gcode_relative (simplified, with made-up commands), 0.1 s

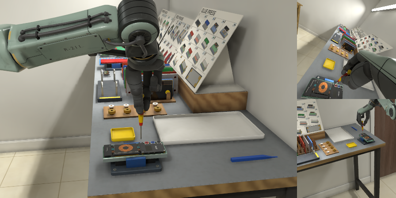R 591 -184 150, 6 8 -100, 63 77 10, 1, tips 21 45 148, 31 67 150, 8 62 149, -14 51 70. Base. Camera 245 -788 425, 49 80 -35, 85 -52 0

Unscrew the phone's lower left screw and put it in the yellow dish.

G91 G1 X0.1 Y0.7 Z1.0 A0.0 B0.3 C-8.7 S0.0
